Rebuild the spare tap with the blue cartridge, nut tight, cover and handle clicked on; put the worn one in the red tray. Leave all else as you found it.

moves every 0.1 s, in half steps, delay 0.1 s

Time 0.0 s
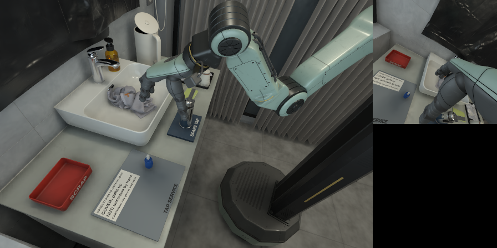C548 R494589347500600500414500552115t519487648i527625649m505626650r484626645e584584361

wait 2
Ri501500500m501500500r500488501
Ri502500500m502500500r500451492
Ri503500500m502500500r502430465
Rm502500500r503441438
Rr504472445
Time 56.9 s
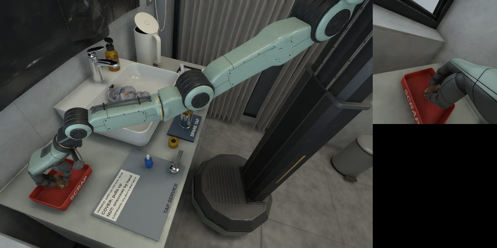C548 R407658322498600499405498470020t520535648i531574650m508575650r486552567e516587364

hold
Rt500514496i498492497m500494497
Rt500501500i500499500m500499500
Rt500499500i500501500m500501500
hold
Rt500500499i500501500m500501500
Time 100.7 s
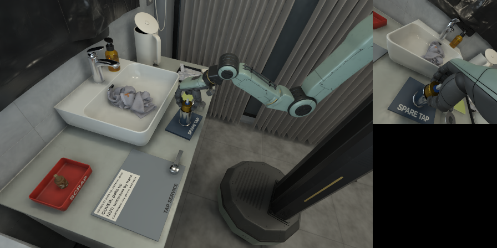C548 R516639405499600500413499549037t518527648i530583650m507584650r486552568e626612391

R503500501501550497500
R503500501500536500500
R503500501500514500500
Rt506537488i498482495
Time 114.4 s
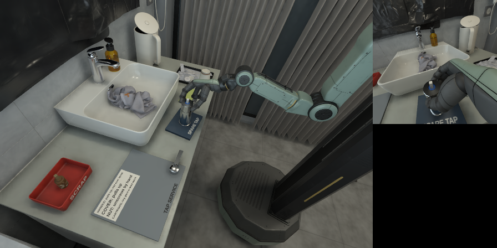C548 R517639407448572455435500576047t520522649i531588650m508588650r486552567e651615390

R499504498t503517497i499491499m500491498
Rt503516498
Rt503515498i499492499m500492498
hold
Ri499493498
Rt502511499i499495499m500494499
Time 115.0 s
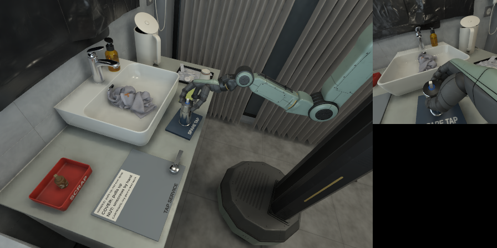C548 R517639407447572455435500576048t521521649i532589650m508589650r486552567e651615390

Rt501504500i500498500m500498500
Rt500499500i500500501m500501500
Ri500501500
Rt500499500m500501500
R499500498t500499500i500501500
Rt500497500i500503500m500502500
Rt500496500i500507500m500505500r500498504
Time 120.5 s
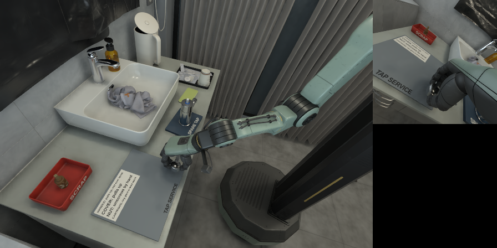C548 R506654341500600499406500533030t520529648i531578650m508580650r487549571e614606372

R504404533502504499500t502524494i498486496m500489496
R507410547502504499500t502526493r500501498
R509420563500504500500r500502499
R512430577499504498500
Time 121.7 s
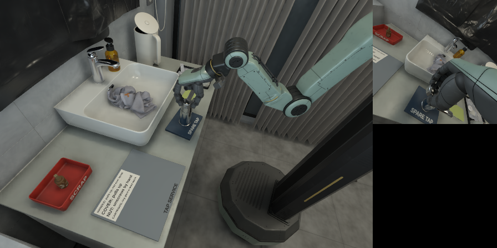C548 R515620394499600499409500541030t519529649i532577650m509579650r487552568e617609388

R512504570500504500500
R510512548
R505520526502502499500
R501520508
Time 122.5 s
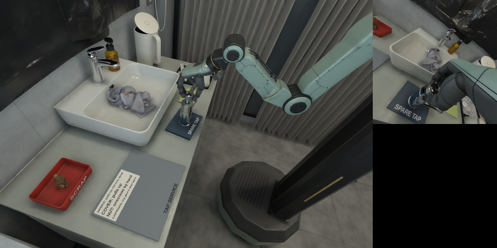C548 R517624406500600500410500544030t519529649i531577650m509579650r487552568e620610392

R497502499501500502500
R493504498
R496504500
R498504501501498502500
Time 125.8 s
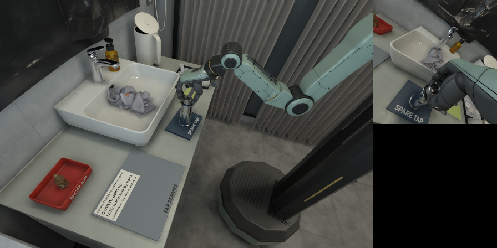C548 R516630406498600500410499543030t520529649i532577651m508579650r487552567e623611391

Rt502526493
Rt502525493i498487496m500490496
Rt502524493
R502494499t501524494
Rt501522495i497488497m499491497
R500500500t501519495i498489497m499492497
R502504499t501518496i498490497
R503504501t501517496i498491497m500493498
Rt501516496i498491497m500494498
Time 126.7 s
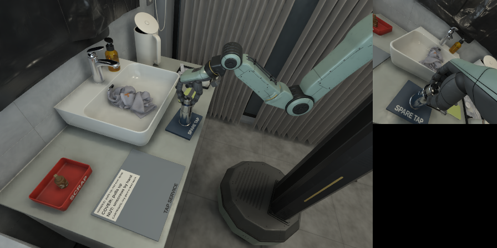C548 R516630406498600500410498543030t519529649i531577650m508579650r487552567e623611391

Rt501515497
hold
Rt501511498i499494499m500496499
Rt500504499i500498499m500498499
R503502501t500499500i500501500m500501500
hold
Rt500499500m500501500
Rt500499500i500501500
Rt500497500i500503500m500503500
R500500500t500495500i499508499m500507500r500498504
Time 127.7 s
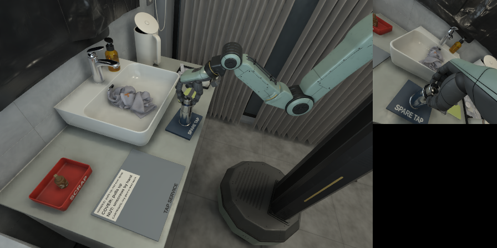C548 R516631406499600500410499543036t520526649i532581651m508582650r487552567e623611391

R500496500t500493500i499514499m500510500r500497507
R500474500t500491499i499513499m500511500r500497508
R500450500498500501500t500490500i500511500m500511500r500499507
R505438502491502504500t500489500i500509500m500510500r500500506
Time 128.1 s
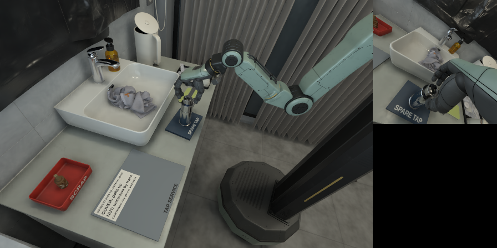C548 R516625406498600500410498543060t519516649i530596650m508595650r487548575e621611392

R512438508484506508500t500489500i500509500m501510500r500500504
R518452513476508511500t500490500i500510500m500510500
R520466514469508514500t500494500m500507500
R523474515468510516500t500498500m500504500
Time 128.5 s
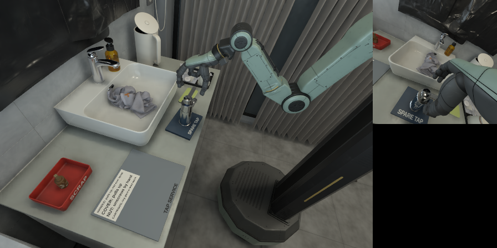C548 R519614407489598482412499548084t519504649i531607650m508607650r487548579e622611395

R523476515470510516500
R522476513470508516500
R522476513470508518500
R524476512470510518500
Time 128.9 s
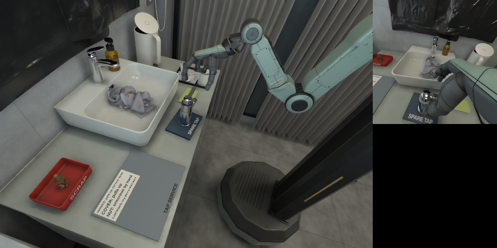C548 R524608409474589462416499554085t519504649i531608650m508608650r487548579e630613397

R524476512470510518500
R519480512474508516500
R515484507480506514500
R508490503488504509500
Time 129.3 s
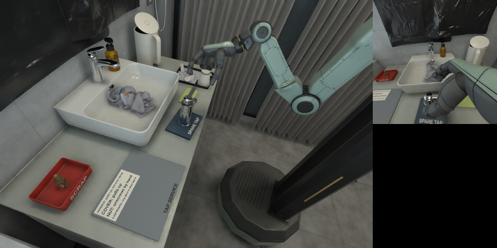C548 R528602411461576448420500560085t519504649i531608650m508608650r487548579e638614396

hold
hold
hold
hold
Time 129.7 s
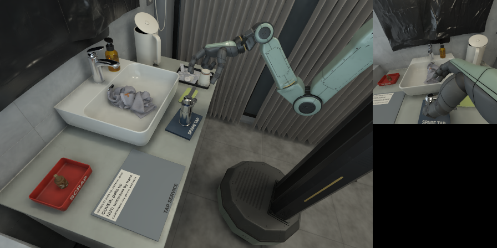C548 R528602411460574446420500560085t519504649i531608650m508608650r487548579e639614396

hold
hold
hold
hold
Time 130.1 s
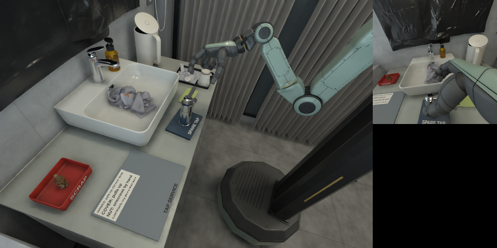C548 R528602411460574446420500560085t519504649i531608650m508608650r487548579e639614396

hold
hold
hold
hold
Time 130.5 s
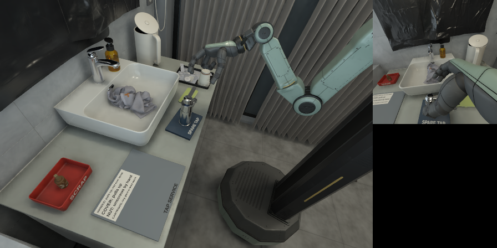C548 R528602411460574446420500560085t519504649i531608650m508608650r487548579e639614396

done
